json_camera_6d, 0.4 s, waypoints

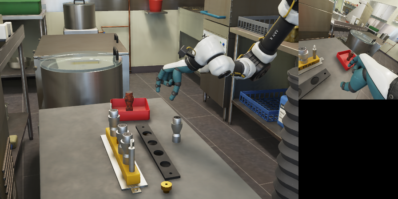R 55 -24 1231, -31 92 26, -65 -40 64, 35, tips 15 12 125, 15 81 125, 7 43 74, -10 40 66, -21 39 59. Base. Camera 538, 0 -94 -34
{"arm": {"position": [0.055, -0.024, 1.231], "rotation": [-0.692, -0.025, -0.721, -0.654, -0.402, 0.641], "gripper": 0.035, "thumb": [0.015, 0.012, 0.125], "index": [0.015, 0.081, 0.125], "middle": [0.007, 0.043, 0.074], "ring": [-0.010, 0.040, 0.066], "little": [-0.021, 0.039, 0.059]}, "base": [0.000, 0.000, 0.000]}

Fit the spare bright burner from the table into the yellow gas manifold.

{"arm": {"position": [0.093, 0.039, 1.161], "rotation": [-0.401, 0.300, -0.865, -0.916, -0.143, 0.375], "gripper": 0.035, "thumb": [0.015, 0.012, 0.125], "index": [0.015, 0.081, 0.125], "middle": [0.007, 0.043, 0.074], "ring": [-0.010, 0.041, 0.066], "little": [-0.021, 0.039, 0.059]}, "base": [0.000, 0.000, 0.000]}
